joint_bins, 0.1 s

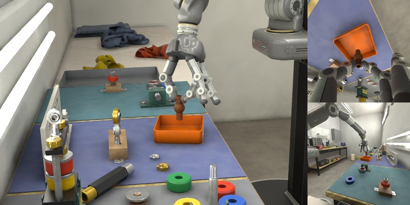R joints -28 50 31 72 -42 53 -89, 583 556 979, 19 27 -94, -74 67 5, 12, tips 0 -19 175, 30 103 173, 0 16 177, -30 95 176. Torso joints 770. Camera 839 1959 1399, -12 -95 -29, -99 14 -3

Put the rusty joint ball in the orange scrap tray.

128 131 127 129 128 124 130 0 128 128 128 128 128 128 128 128 128 128 128 128 128
